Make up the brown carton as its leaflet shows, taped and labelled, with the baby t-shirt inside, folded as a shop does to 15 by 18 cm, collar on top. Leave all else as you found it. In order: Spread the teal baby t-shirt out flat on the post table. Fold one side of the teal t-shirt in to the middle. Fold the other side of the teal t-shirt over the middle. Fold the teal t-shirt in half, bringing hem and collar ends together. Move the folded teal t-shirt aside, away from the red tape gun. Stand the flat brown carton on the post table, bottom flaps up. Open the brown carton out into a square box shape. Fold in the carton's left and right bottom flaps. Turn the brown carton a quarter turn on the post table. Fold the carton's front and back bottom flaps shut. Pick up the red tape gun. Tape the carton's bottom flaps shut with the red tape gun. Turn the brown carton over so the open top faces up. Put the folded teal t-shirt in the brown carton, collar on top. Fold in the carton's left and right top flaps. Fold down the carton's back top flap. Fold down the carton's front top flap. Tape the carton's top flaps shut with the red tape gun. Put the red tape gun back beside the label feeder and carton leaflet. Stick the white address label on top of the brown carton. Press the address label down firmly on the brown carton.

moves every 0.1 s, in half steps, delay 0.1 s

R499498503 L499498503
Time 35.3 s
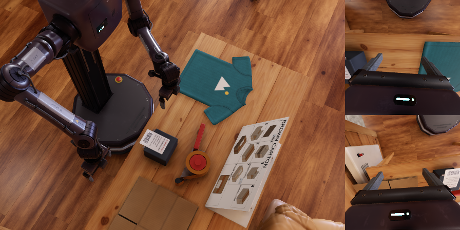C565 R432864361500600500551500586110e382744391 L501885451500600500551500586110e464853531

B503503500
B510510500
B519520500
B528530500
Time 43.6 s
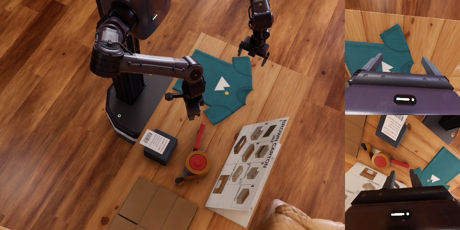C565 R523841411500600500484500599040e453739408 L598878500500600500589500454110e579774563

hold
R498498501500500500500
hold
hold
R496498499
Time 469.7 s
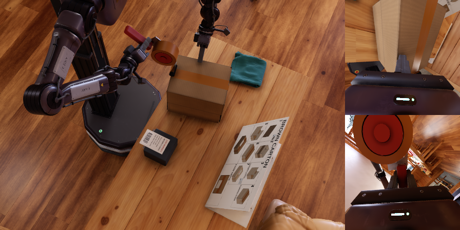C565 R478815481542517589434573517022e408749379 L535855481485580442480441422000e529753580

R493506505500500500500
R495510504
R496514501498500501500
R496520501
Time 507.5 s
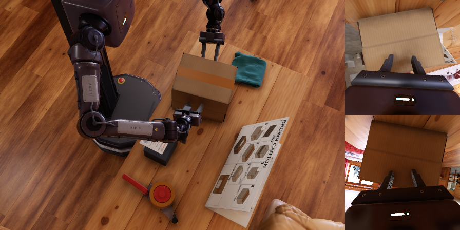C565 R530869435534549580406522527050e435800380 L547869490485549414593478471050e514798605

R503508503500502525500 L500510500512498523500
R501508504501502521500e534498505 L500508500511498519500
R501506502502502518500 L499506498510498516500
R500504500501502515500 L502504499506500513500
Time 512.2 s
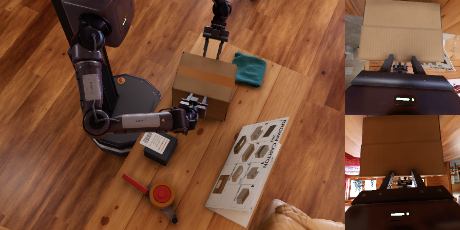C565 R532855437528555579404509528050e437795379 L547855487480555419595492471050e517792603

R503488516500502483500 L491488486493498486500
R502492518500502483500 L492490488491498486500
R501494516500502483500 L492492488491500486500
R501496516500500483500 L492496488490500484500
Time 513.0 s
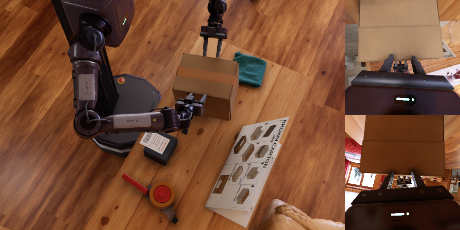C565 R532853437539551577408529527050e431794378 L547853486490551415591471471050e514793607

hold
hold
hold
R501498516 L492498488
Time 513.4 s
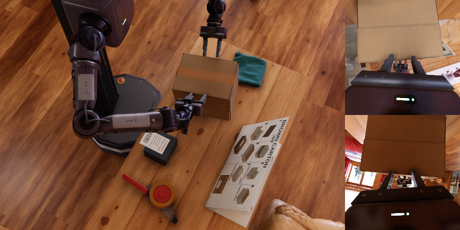C565 R532853438539551577409531527050e430794378 L547853486491551414591469472050e513793608

R501500516505500502500 L492500488498500505500
R500502517505500509500 L492502488500498511500
R501502516506502511500 L494504487502498512500
R503504514506502513500 L492504488503498514500
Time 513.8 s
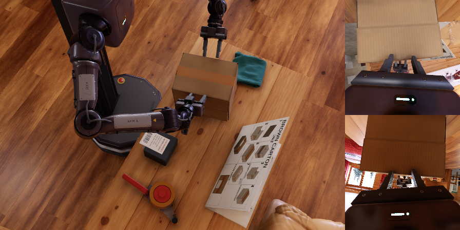C565 R532854438536552577407525527050e432795378 L547854486488552415593475472050e514793606

R501506515507502514500 L492506488503498516500e516500480
R501508515506502517500 L492506488504498518500
R501508515506502517500 L492506490504500518500
R503506514506502517500 L492506490504500518500
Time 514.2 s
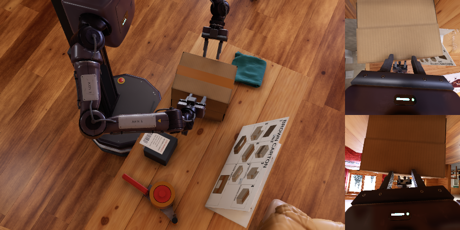C565 R532856437530554579405512528050e436796379 L547856486481554418595488471050e517793603

R501506515506500517500 L492506490504498518500
R502504512505502513500 L492504490503498514500
R504504511505502509500 L495502491501498510500
R501500508506502504500 L495500498498498507500
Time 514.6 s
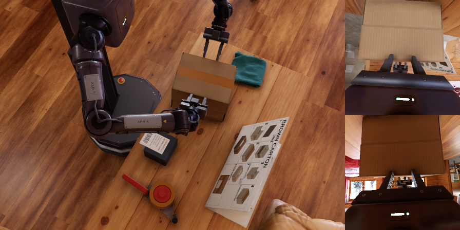C565 R532858437524555580404501528050e441797380 L547858486476555420596499471050e519793601

R499498503504502501500 L496498501495498504500
R495498493504502499500 L499498509
R492498484504502499500 L502500518496498501500
R492498482504500499500 L503498522496500501500
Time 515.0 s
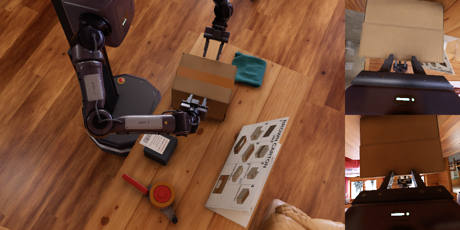C565 R532857436525552582404500529050e440797380 L547857488476552418596500471050e518794602

R492500484504500499500 L503498520496500501500
R496500489506500498500 L502500512494500502500
R501502496508500497500 L502502506492500503500
R504506501509500497500 L503506501490500501500
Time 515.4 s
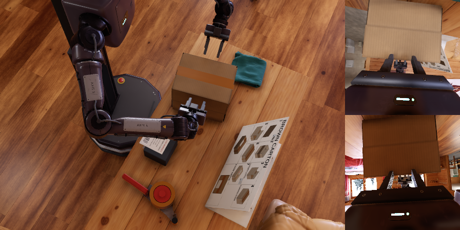C565 R531858433525549584404500528050e439797380 L548858491475549417596500471050e516794603

R505510502513500495500 L502510499486500503500
R504516501517500494500 L502516499483500506500
R504520501520500495500 L503520497479500507500
R508522504523500494500 L504522494477500506500
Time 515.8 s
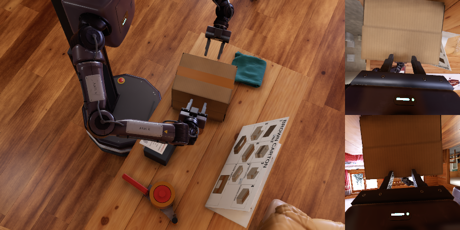C565 R533861433526539588404500528050e441800381 L549861490473539412596500471050e516798603

R510524503525502491500 L507524495477500506500
R507526502523502492500 L507526495475498507500
R505524502523500492500 L507526495475498507500
R505524502523500492500 L505526496477500508500
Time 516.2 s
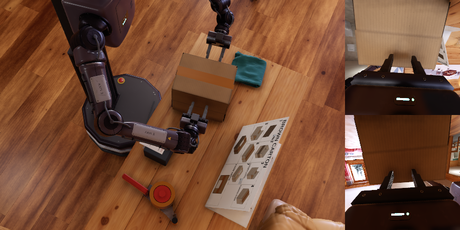C565 R535867433528521594404500529050e446807385 L551866489472521406596500472050e515806599

R507522502521500493500 L507522495479500507500
R507520502519500493500 L505520496480500505500
R505516502516500497500 L503516497484500503500
R501510502512500498500 L500512500489500504500
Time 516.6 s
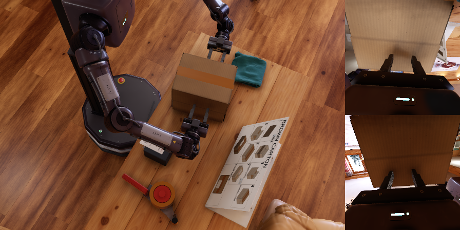C565 R537872433529503596404500529050e456813392 L553872488471503404596500471050e514817590

R499504503506500498500 L498506501492500503500
R497502503 L498502501
hold
R498500501500500500500
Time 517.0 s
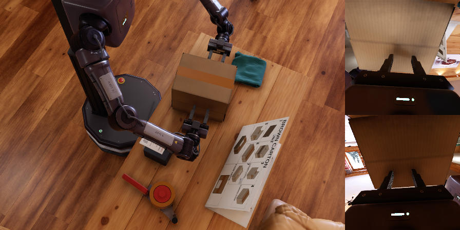C565 R537873433529500596404500529050e458814394 L553873488471500404596500471050e514818588

R498498501
hold
hold
R498498505 L497498499
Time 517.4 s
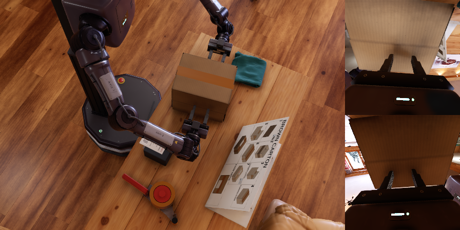C565 R537873433528500596404500528050e458814394 L553873488471500404596500471050e514818588

R498498507 L497498497
R500498511 L495498493
R501498515 L494498489
R501498516 L494498487500498500500
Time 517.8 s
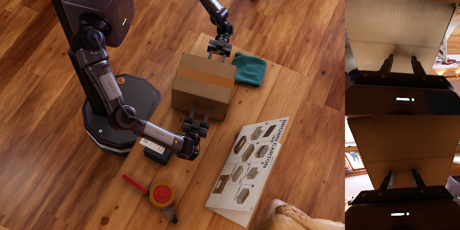C565 R537873435529500596404500529050e458815394 L552873486471500404596500471050e514819587

R501496516 L494498487
R501496516 L494500487
R501498515 L494500489
R501498515 L494500489
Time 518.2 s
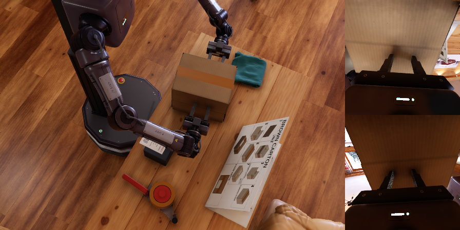C565 R538873437529500596404500529050e457815394 L552873484472500404596500472050e514819587

R501498516 L494500487
hold
R501498516502500499500
hold
hold
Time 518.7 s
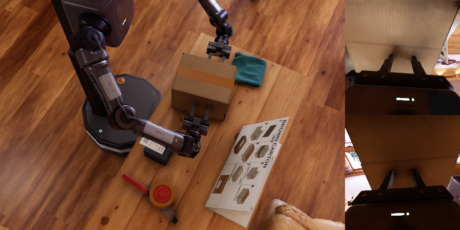C565 R538873437529500596404500529050e458815394 L552873484472500404596500472050e514819586

L494498487
R501494516 L494496487
R501490516 L494490487
R501486516 L494486487
R501484516 L492484488
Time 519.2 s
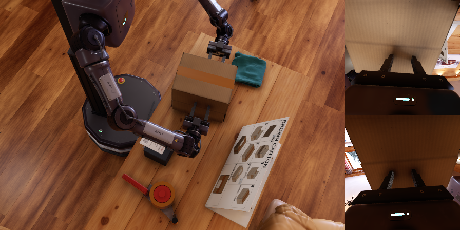C565 R538872437529500596404500529050e457815394 L552872484472500404596500472050e514819587

R500482517 L492482488
R500482517 L492480488
R501482516 L492482488
R501484516 L492484488
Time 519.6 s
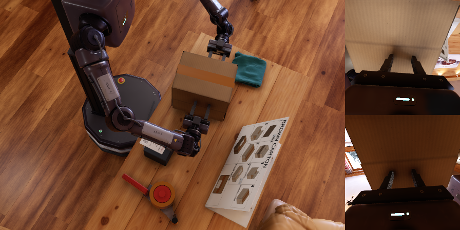C565 R538869437529500596404500529050e455814392 L552869484472500404596500472050e514818589

R501486516 L492484488
R501488516 L494486487
R501490516
hold
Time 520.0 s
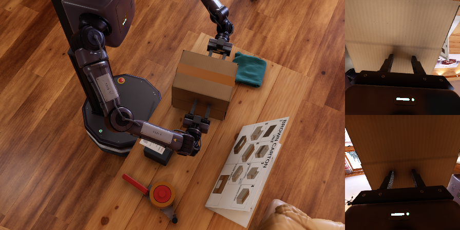C565 R538867437529500596404500529050e454814392 L552867484472500404596500472050e514817590

L491494486
hold
hold
R501492516 L492492488
R501490516 L492490488
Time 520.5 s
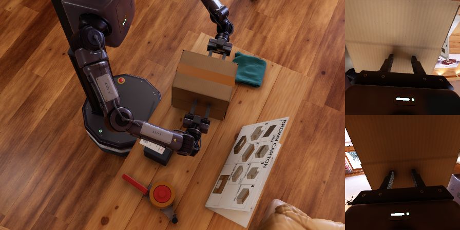C565 R538867437529500596404500529050e454814392 L552867484472500404596500472050e514817590

R501484516 L494484489
R501480516 L494480489
R501476516499500498500 L492476488499500498500
R501474515501500496500 L492474488499500496500
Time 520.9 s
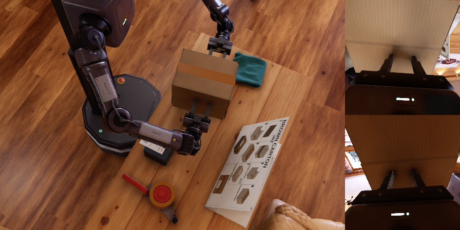C565 R538864437529501596404501529050e452813390 L552864484472500404596500472050e514816592

R501472515500500494500 L492470488498500494500
R501470516499500490500 L492470488497500491500
R501468516498500488500 L492468488496500489500
R500468517497500486500 L492468488495500487500
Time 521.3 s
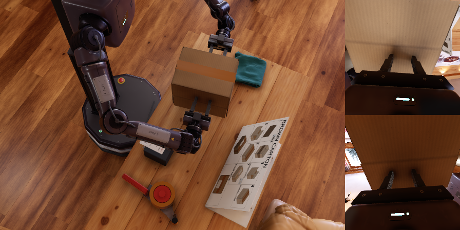C565 R538858437529500596404507529050e449811388 L552858484472501404596493472050e514813594

R500470517497500484500 L492470488494500483500
R501472516496500482500 L492472488494500483500
R501476515496500482500 L492474488494500483500
R501480516495500480500 L492478488493500481500e506490500
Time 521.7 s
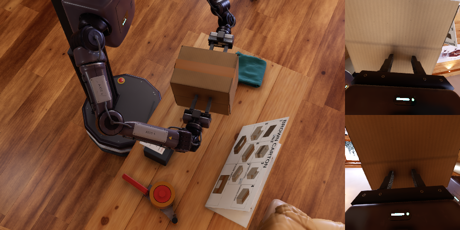C565 R538853437529500596406519528050e446810387 L552853484472501404594481472050e514811597

R501484516495500480500 L492484488493500481500e509492495
R501488515496500482500 L492488488494500483500
R499492515496500482500 L490492489494500483500
R500494517495500480500 L490494489493500481500
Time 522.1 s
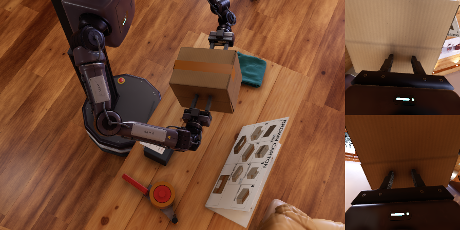C565 R538851437529500596409531527050e445809386 L552851484472501404591469473050e514809597

R500496517495500480500 L490496489493500481500
R500496517495500480500 L490496491493500481500
R500496517495500479500 L490496491493500479500
R500496517494500477500 L490496489492500477500
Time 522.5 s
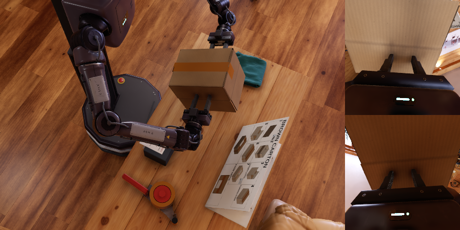C565 R538851437529500596415545526050e444809385 L552851484472501404586455474050e515808598

R498496518494500477500 L488496489492500477500
R498496518494500477500 L488496489492500477500
R498496518493500475500 L488496491491500475500
R498496518493500475500 L490496491491500475500
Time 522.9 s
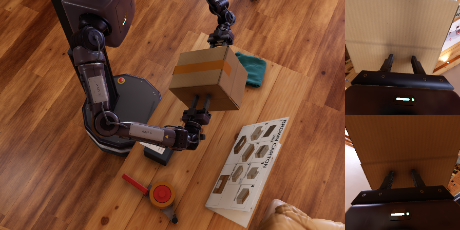C565 R537851437529501596425562523050e443808385 L551851484472500404575438478050e515807598

R498496518493500475500 L488496491491502475500
R498496518495500472500 L488496489491502474500
R498496518495500472500 L488496489491500474500
R496496518493500473500 L487496492491500474500
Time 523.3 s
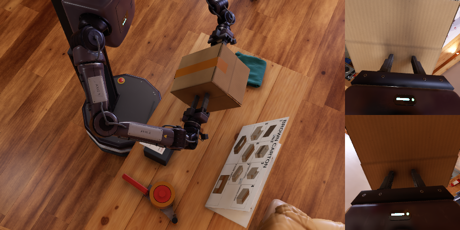C565 R536851438530500595437575520050e442807384 L551851484471500404563425481050e515807598

R496494518493500473500 L487496492491502474500
R496496518493500473500 L487496492491502474500
R496496518493500473500 L486496490493502473500
R496496518492500471500 L486496490492502471500
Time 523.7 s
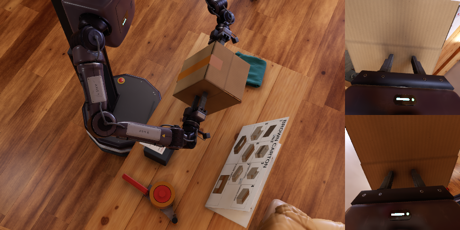C565 R535851438530501595455588514050e441806383 L550851485471500404545412486050e516805598

R494496519492500471500 L487496492490502472500
R494496519493500473500 L487496492491502474500
R494496519493500473500 L487496492493502473500
R495496521493500473500 L487496492491502474500
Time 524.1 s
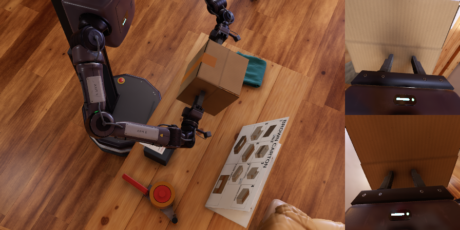C565 R534851439531500595474596508050e439806383 L549851486470500404526404492050e516804599

R495496521493500473500 L487498492491502474500
R494496519493500473500 L487498492491502474500
R494496519493500473500 L484496491493502473500
R496496518494500477500 L487496492494500477500
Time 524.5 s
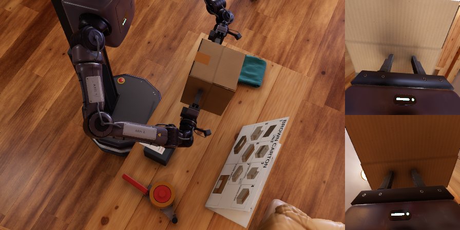C565 R533851440532500595494600502050e437805382 L548851486470500405506400498050e516803599

R498496518497498484500 L488498491495500485500
hold
hold
R498496518499500490500 L488496491497502491500
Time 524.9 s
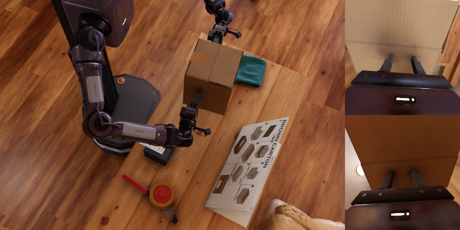C565 R532851440531500595500600500050e438804382 L548851486470500405500400500050e516803599

R494494519495500479500 L487496492493502479500
R494494519493500473500 L485496493493502475500
R494496519493500473500 L485496493493502473500e511492488
R494496519491500474500 L487498492491502474500e511494488
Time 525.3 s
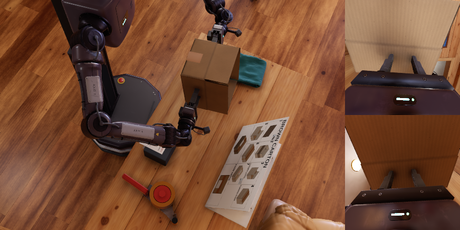C565 R531851441532500595517598494050e436804382 L547851487469500405483402505050e517801599

R494496519491500474500 L487498492491502474500
R494496519493500473500 L487496492491500474500
R495494521493500473500 L487496492493500473500
R495496521491500474500 L487498492492502471500
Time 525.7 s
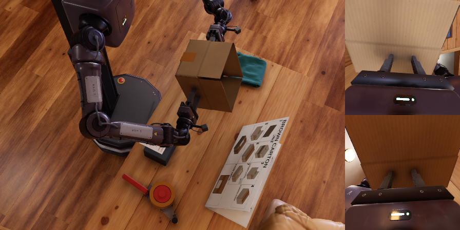C565 R530851441533500594536592488050e435803381 L546851488469500405464407512050e517800599

R494496519490500472500 L487498492490502472500
R496496518491500474500 L486498490491502474500
R496496518491500474500 L487496492493500473500
R495496521493500473500 L487496492493500473500
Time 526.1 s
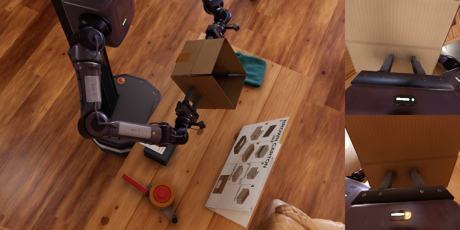C565 R529851442533500594551584482050e435802381 L545851488468500405449416518050e518800599

R495496521492500471500 L488496491491502474500
R494496519491500474500 L486500490491502474500
R496498518491500474500 L486500490491500474500
R496500520491500474500 L488502491491500474500
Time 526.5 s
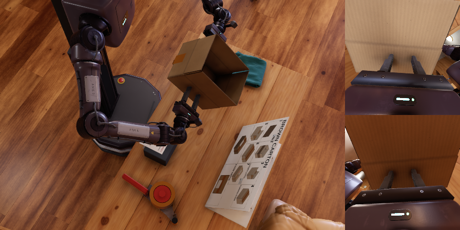C565 R527852442534500594567571476050e434801380 L544851489467500406433429524050e518799599

R496502520491500475500 L488504491493500475500
R496504518491500475500 L488506491493500475500
R496506518491500475500 L488508489492500477500
R498510518492500477500 L488510491492500477500
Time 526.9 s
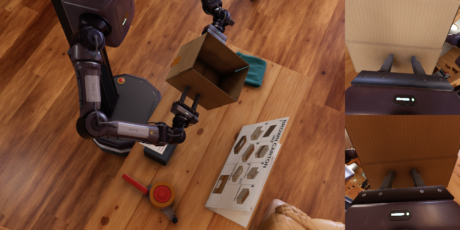C565 R526853443534500594579554471050e434800380 L543853489466500406421446528050e519799598

R498512520494500477500 L488512491492500477500
R498512518495500479500 L490512491493500479500
R496514518493500481500 L488514489493500481500
R498514518493500481500 L488514489493500481500
